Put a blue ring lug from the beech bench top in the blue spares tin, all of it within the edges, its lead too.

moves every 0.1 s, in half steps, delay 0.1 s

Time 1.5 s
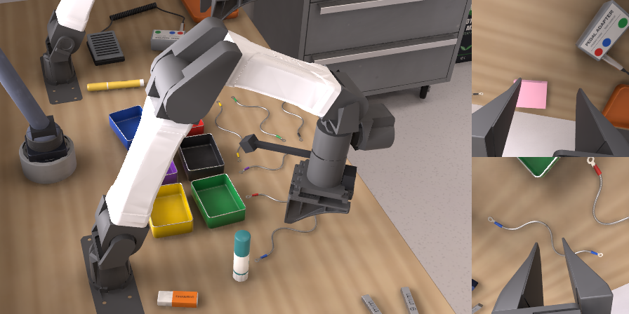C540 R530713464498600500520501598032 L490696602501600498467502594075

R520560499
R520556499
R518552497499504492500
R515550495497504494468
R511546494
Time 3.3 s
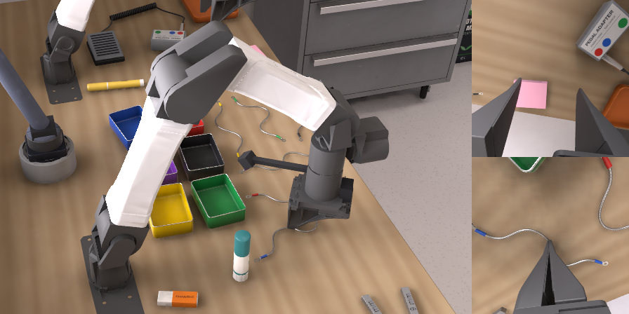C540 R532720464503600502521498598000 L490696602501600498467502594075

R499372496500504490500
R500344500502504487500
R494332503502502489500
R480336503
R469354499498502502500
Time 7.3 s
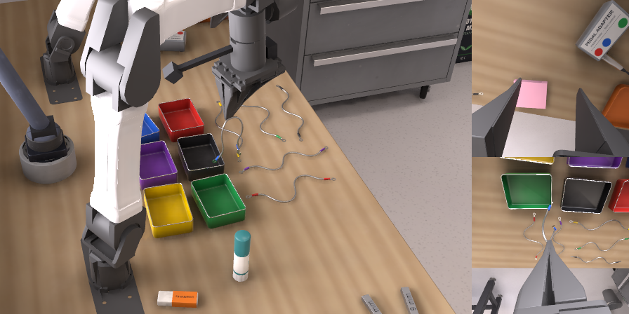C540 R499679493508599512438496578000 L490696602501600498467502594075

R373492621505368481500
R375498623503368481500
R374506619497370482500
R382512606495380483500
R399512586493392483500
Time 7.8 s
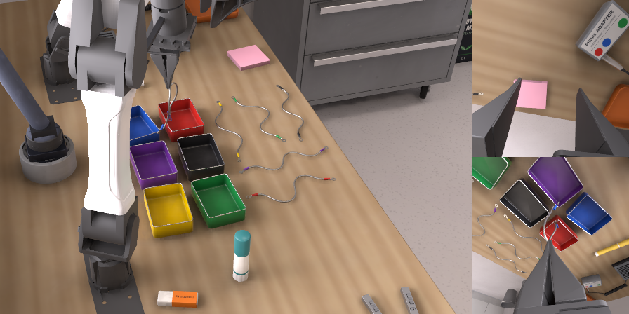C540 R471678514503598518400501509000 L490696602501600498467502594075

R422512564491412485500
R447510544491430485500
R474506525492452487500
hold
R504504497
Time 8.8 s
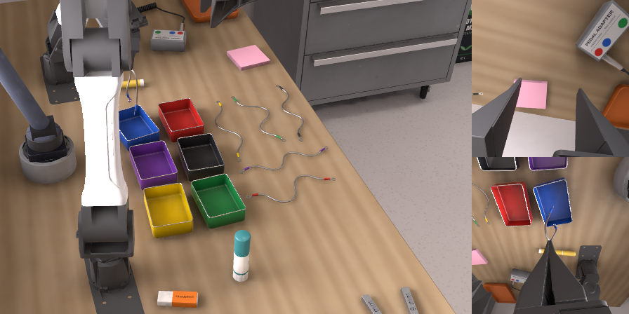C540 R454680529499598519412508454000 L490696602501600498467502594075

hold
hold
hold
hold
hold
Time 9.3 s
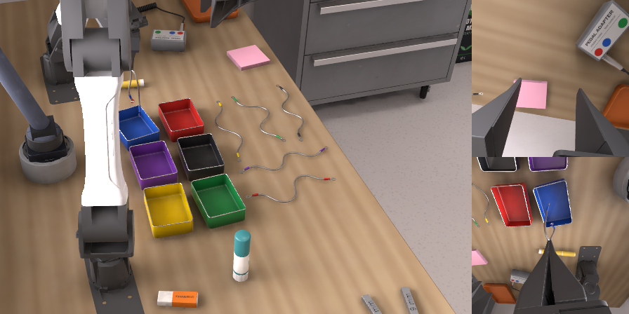C540 R454680528499598518412508453000 L490696602501600498467502594075

hold
hold
hold
hold
hold
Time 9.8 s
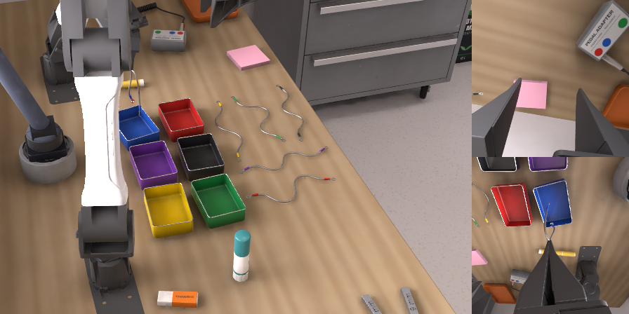C540 R454680528499598518412508453000 L490696602501600498467502594075

hold
R502520498489498496500
R500538498485498494500
R498570502481496495500
R497600505479494496500
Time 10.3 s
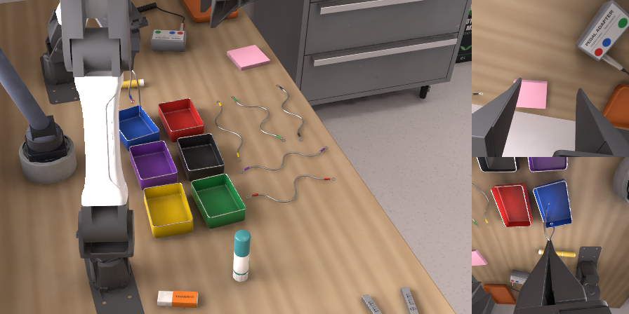C540 R454681528499598517412508453000 L490696602501600498467502594075

R497620507479494496500
R498630511479492497500
R497628519486490498500
R497622521490490500500
R497618519494490499500
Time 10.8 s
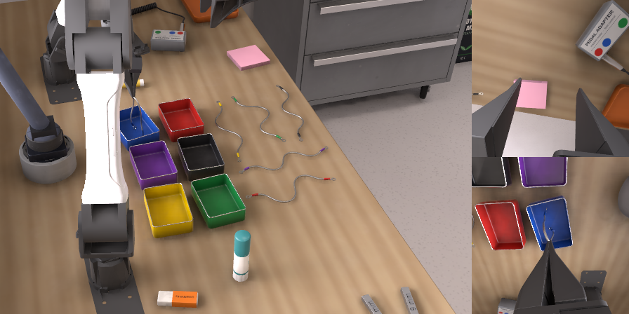C540 R454697527500600503413502451000 L490696602501600498467502594075

R497616517496490499500
R496606515
R496592513498492500500
R494566513
hold
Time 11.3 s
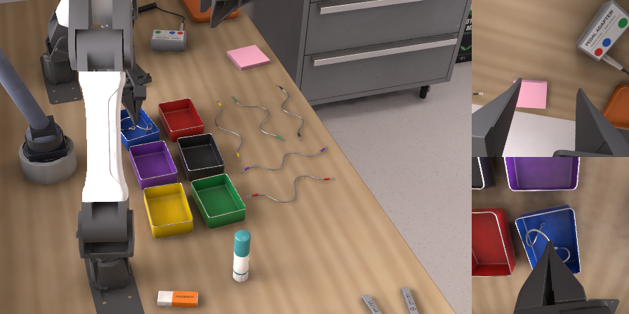C540 R454714528500600498414499449000 L490696602501600498467502594075

R495530509
hold
R496524501
hold
hold
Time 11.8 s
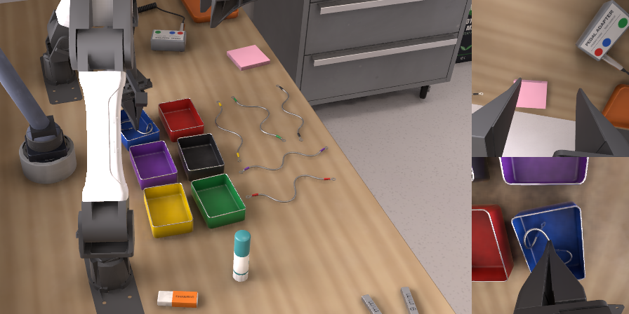C540 R454717529500600500415500448000 L490696602501600498467502594075

hold
hold
R496522499498496500519
hold
hold
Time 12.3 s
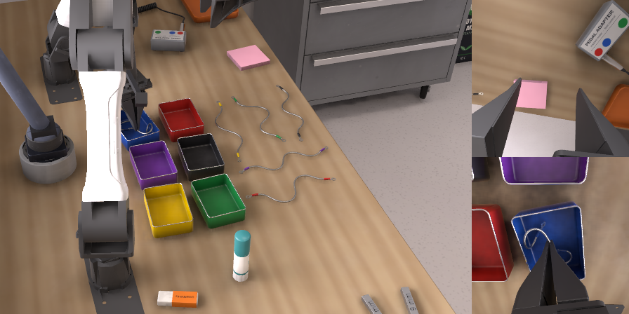C540 R454717530500600500415500448014 L490696602501600498467502594075

hold
R498500498
R499466494
R502432489500496502500
R506396487500498502500
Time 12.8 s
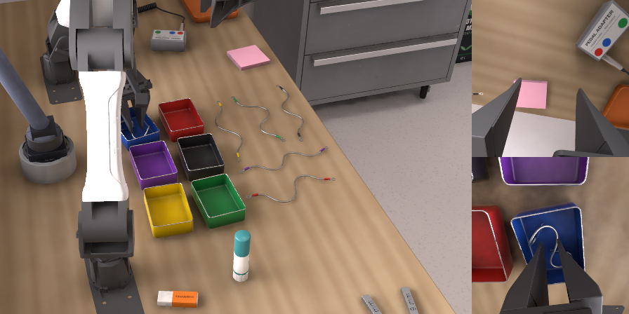C540 R454717529500600500415500448019 L490696602501600498467502594075

R511368484502498502526
R514350473
R516356461502498502540
R520378450500498502540
R520410450496500501540
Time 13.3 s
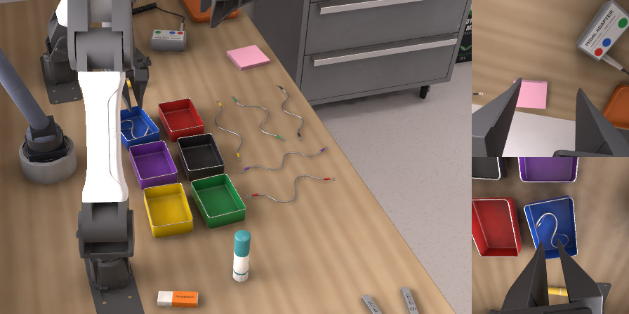C540 R455701529500600502415501448019 L490696602501600498467502594075

R518440460494500501534
hold
hold
hold
hold
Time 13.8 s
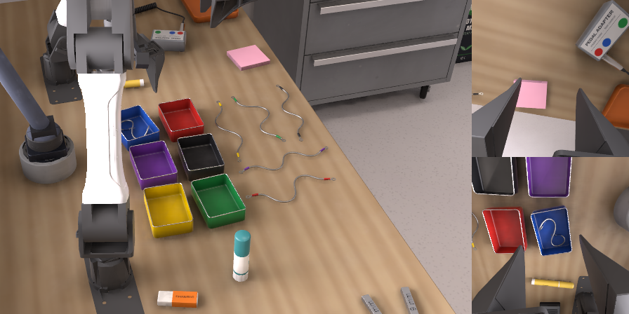C540 R457693523500600499415499448075 L490696602501600498467502594075

hold
hold
hold
hold
hold
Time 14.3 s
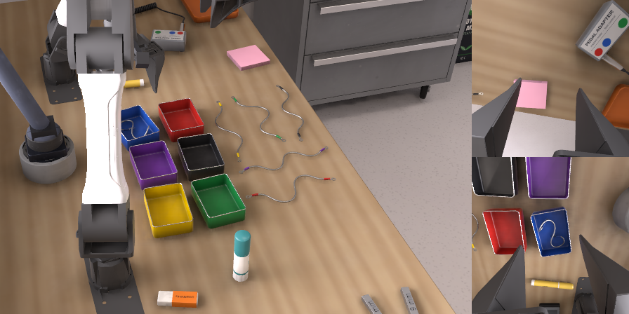C540 R457693523500600498415499448075 L490696602501600498467502594075

hold
hold
hold
hold
hold
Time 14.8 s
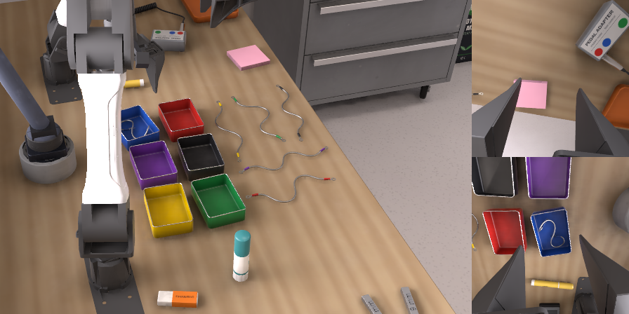C540 R457693523500600498415499448075 L490696602501600498467502594075

done
